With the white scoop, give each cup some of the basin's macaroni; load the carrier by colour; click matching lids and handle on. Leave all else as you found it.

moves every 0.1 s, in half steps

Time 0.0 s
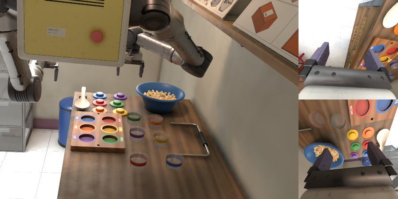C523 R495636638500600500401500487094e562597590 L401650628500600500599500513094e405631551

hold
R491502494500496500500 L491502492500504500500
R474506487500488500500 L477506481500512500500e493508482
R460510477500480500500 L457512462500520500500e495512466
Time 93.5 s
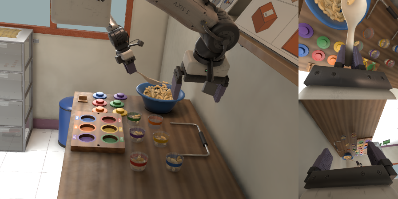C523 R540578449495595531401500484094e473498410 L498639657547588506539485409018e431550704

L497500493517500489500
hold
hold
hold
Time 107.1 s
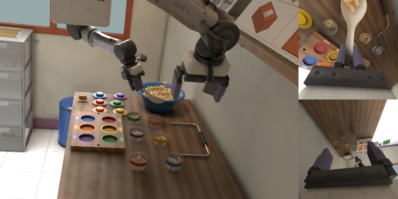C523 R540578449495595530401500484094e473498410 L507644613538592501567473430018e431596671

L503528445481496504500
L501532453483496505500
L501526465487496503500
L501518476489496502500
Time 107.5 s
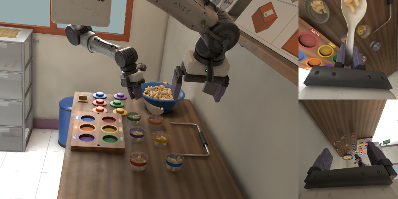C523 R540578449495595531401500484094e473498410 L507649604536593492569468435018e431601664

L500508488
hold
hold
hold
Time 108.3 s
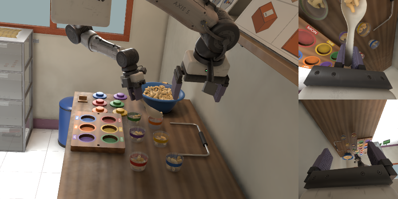C523 R540578449495595531401500484094e473498410 L508651605533592480571462441018e431599666

L507498534468500508500
L508488538463500509500
L510482543460500508500
L509482545460500508500
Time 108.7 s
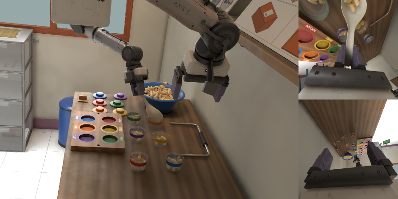C523 R540578449495595531401500484094e473498410 L510649614527585455574451453018e432590678

L511486547459500510500
L511490547459500510500
L511492547459500510500
L510496549457500510500
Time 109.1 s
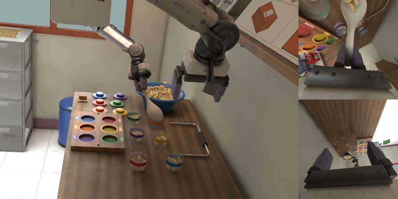C523 R540578449495595531401500484094e473498410 L512647623522572434577446466018e435581687

L512498551455498509500
L512502549455498509500
L512506549455500511500
L514510550455500511500
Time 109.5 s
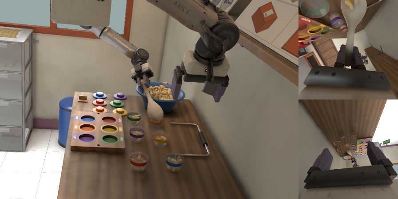C523 R540578449495595531401500484094e473498410 L515648636517544412582444488018e436584685

L514514550455500509500
L511520547455500509500
L509524545457500510500
L509520535466500507500
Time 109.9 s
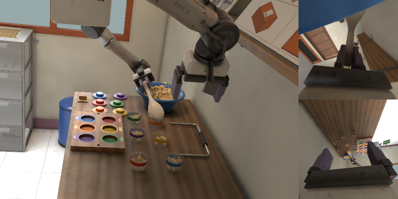C523 R540578449495595531401500484094e473498410 L517652646516515402585448506018e447592676

L506516522476500505500
L502510511489500504500
hold
hold
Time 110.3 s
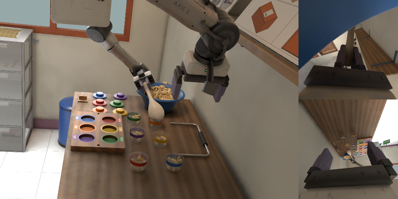C523 R540578449495595531401500484094e473498410 L518653648516507402586450510018e454595672

hold
hold
hold
hold
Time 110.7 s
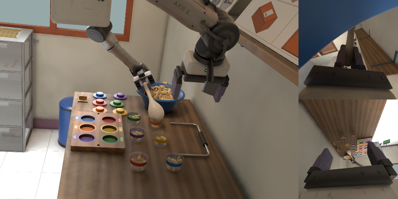C523 R540578449495595531401500484094e473498410 L518653648516508402586451510018e453595672

hold
hold
hold
L498486489511500498500
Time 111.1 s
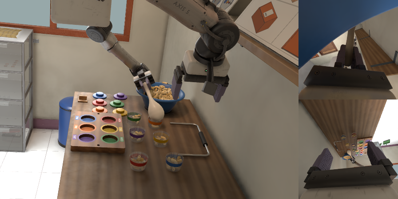C523 R540578449495595531401500484094e473498410 L518653648516509402586450510018e453595672

L495470476524500495500
L489460465536500493500
L488454457543500490500
L494444462548508487500
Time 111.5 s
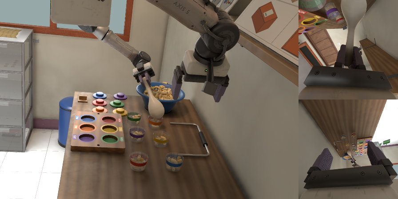C523 R540578449495595531401500484094e473498410 L516644640516535408583445494018e440587682

L502436480552526486500
L513432499554540487500
L514436509555548489500
L507442514555550489500
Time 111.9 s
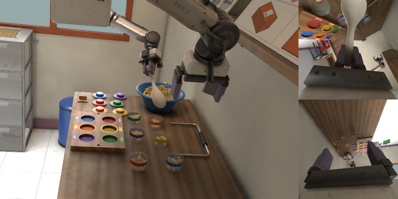C523 R540578449495595531401500484094e473498410 L518630640496569427569449448018e443574693

L505446515555550489500
L503456523555550489500
L503474537555550491500
L500494551553548491500
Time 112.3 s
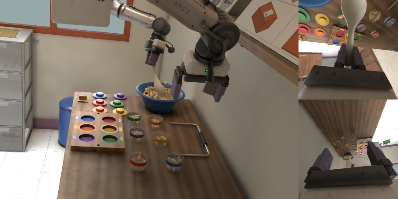C523 R540578449495595531401500484094e473498410 L518623646482592466539475411018e453567697

L500504559553550491500
L498510567555550489500
L497516573555550489500
L494518580555550489500
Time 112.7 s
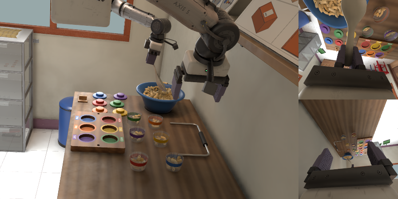C523 R540578449495595531401500484094e473498410 L518625661486598512502513401018e456564698

L495520585555548489500
L496520591555548489500
L494522597555550491500
L493524603555550491500
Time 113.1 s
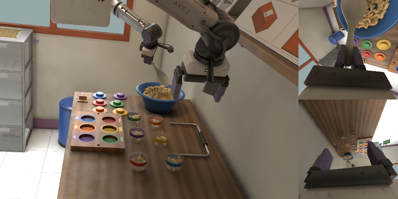C523 R540578449495595531401500484094e473498410 L517630681505585553470552420018e453561700

L496524607555550489500e469476514
L497522614553550489500
L499518616553548489500
L499520606547542491500
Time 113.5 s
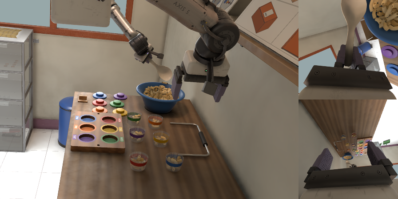C523 R540578449495595531401500484094e473498410 L516634706535557575454580461018e446557702

L501526584536534493500
L503530556521522496500
L501534525509510498500
L498528508
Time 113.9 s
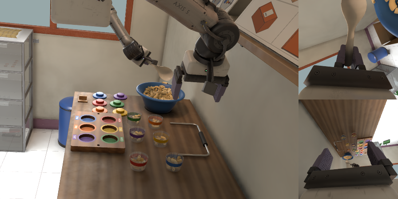C523 R540578449495595531401500484094e473498410 L517640715547545576452585479018e444558701

L498516500
hold
hold
hold
L498500489
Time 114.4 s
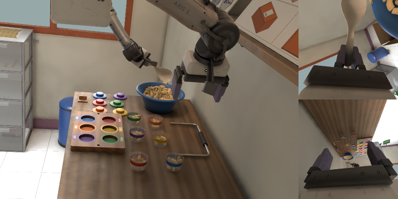C523 R540578449495595531401500484094e473498410 L517641715546545576452585479018e445560701

L497500477
L494500470
L494500470
L494500470
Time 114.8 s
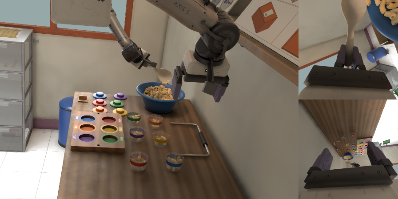C523 R540578449495595531401500484094e473498410 L516641710546545576452585479018e444561700

L492500468500500500500
L491492463
L486478469497502504500
L469466492486504509500
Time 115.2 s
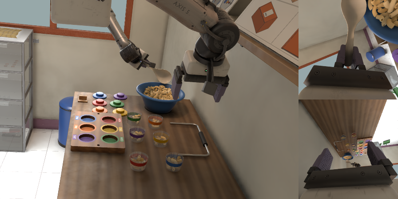C523 R540578449495595531401500484094e473498410 L514639703546546576452585479018e443561700

L446466513472506517500
L424472531461510521500
L410480539452512525500
L401488535447516528500
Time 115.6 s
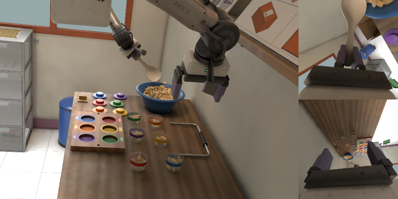C523 R540578449495595531401500484094e473498410 L501633707543566561440572464018e431539707

L401496524445518528500
L408502512450520522500
L420508500456520517500
L431510496460518514500
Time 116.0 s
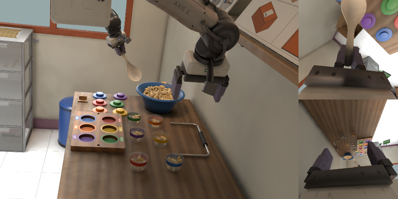C523 R540578449495595531401500484094e473498410 L479633711533592521422540452018e423520707

L456506495474512509500
L478504496487506503500
L489506496493504503500
L491506496496504501500
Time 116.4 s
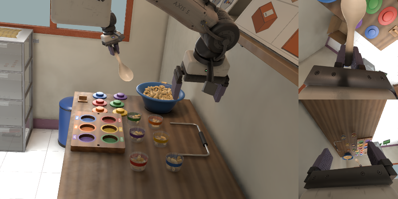C523 R540578449495595531401500484094e473498410 L472634710530595506417529452018e423517707

L489506496494504501500
L487506495493504503500
L486504497493504503500
L488504498493504503500
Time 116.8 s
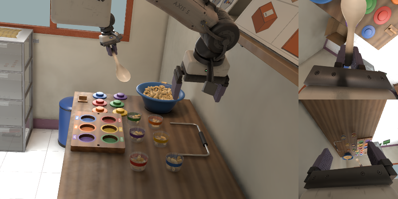C523 R540578449495595531401500484094e473498410 L470636709529596501415526454018e424516707

L486502497493504503500
L484500499493502503500
L484500499494502501500
L490504498494504501500
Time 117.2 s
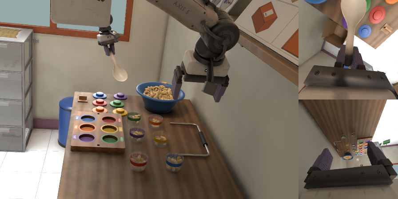C523 R540578449495595531401500484094e473498410 L466636709528596496414523454018e428514707

L495508495494504501500
L493508496496504501500
L488506498496504501500
L486504497493504503500
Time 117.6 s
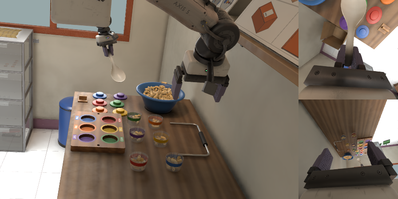C523 R540578449495595531401500484094e473498410 L465637708527596492413521456018e437513708

L488506491491504502500
L482514486489506502500
L473520484485510503500e536518501
L471522482483512503500e526522501
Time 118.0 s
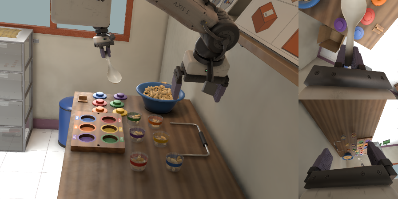C523 R540578449495595531401500484094e473498410 L462640706525596484411517458018e446515709

L471522482483510503500e508528502
L471522482483510503500e473528503
L473522482485510503500
L475522485487508501500
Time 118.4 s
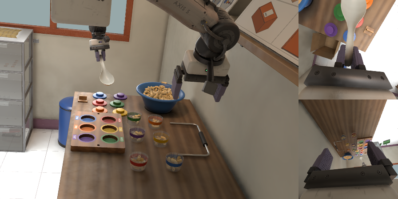C523 R540578449495595531401500484094e473498410 L455645702521593469407509465018e442521709

L480522486488508500500
L482520486490508500500e418536489
L482518486490508500500e414542482
L482520488491506502500e411548476
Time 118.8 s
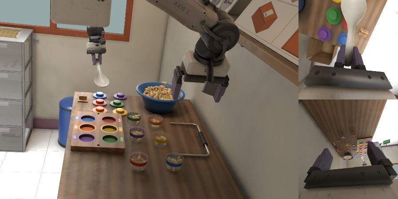C523 R540578449495595531401500484094e473498410 L451649698519590460405506470018e424529707

L478522489491506502500e432548476
L471536480485510501500e439564469
L458556465478518499500e439596457
L450574455473520501500
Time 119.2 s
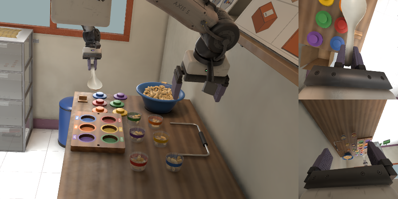C523 R540578449495595531401500484094e473498410 L446655695515586451403503475018e409544699

L456580458475518501500
L473574472484512501500
L484570487492506500500
L493564496
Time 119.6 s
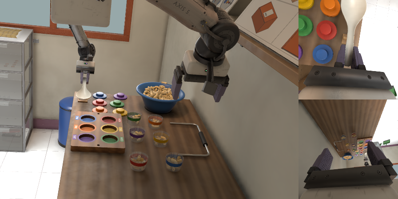C523 R540578449495595531401500484094e473498410 L437674687508577436401499486018e407566689

L500554500500502500500
L500542500
L500530500
L500518500502500500528
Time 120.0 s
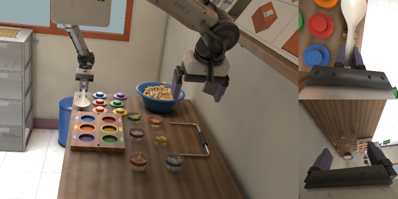C523 R540578449495595531401500484094e473498410 L437684687508576436401500487018e412577684

L500508502
L500502502500500500500
hold
hold
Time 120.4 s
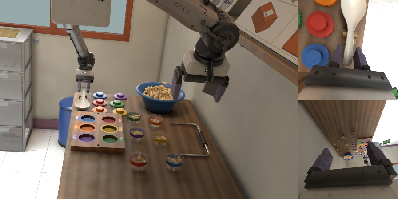C523 R540578449495595531401500484094e473498410 L437685687508577436401499487038e412578683

hold
hold
hold
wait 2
L500480500
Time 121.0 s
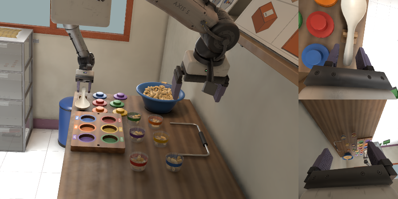C523 R540578449495595531401500484094e473498410 L437685687508577436401499487046e412578683

L500458500
L504436501500498498500
L518428493503494495500
L548444477510488484500
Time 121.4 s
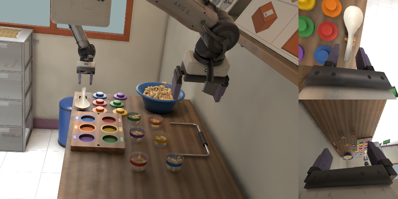C523 R540578449495595531401500484094e473498410 L440671686512578439401503484046e407564690

L579464463514482472500
L595478454515476466500e469488490
L600482453517474467500e468504479
L600486453521472470500
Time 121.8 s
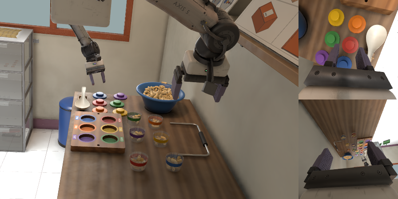C523 R540578449495595531401500484094e473498410 L458666678537579451407525472046e401559690

L599490455522470472500
L595496456523466478500
L589500457520464484500
L578498461518468490500e571510531
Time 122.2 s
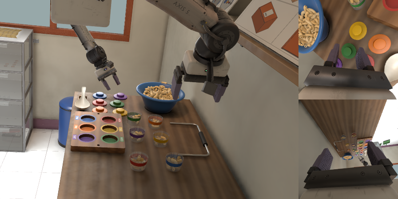C523 R540578449495595531401500484094e473498410 L480665667560577478424547455046e405563690

L556498465515472497500e570508529
L539502467514474503500e552516513
L539502459513474507500e542532496
L544504438513468515500
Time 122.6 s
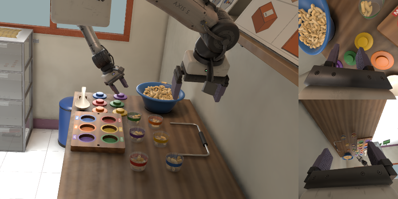C523 R540578449495595531401500484094e473498410 L490665658560580499433550445046e417567693

L539504418513466525500
L523502411507472534500
L510494422503480533500
L503478456502490521500
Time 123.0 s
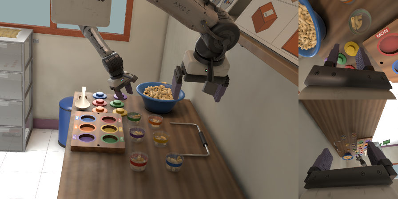C523 R540578449495595530401500484094e473498410 L495665642542590512434540436046e426580686

L499472484
L500482502
hold
hold
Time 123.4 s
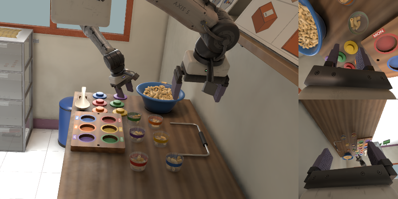C523 R540578449495595531401500484094e473498410 L495661640539591513434537435046e427580686

L500500500
B500500498
B500500490
B500500476
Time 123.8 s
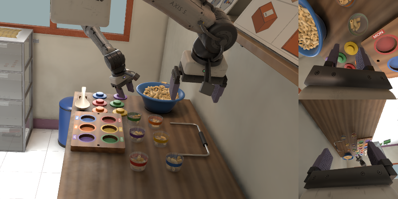C523 R538578447495595531401500486094e471498410 L496661639539591512433537436046e429580687

B500500460
B500500447
B500500437
B500500431
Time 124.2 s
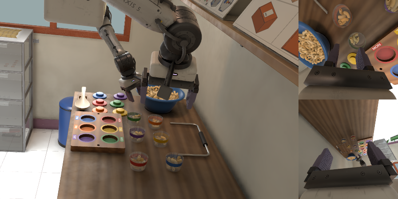C523 R518578434501595531400500502094e449498408 L510661630541591506423538448046e448580688

B500500428
B500500429
B500500434
B500500442
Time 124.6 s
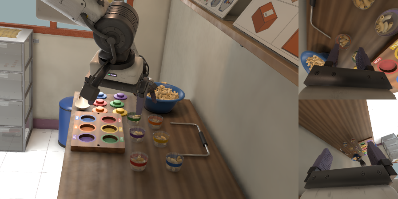C523 R491578422507595530403500523094e418498411 L523661616541591497414538465046e476580685

B500500453
B500500467
B500500483
hold
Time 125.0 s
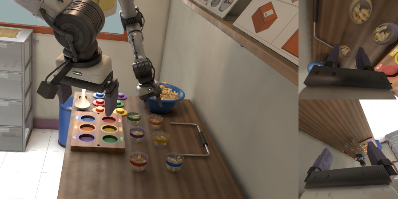C523 R480578419510595530405500531094e403498415 L528661609541591494411537473046e490580681

hold
hold
hold
hold
L505508517501496513540
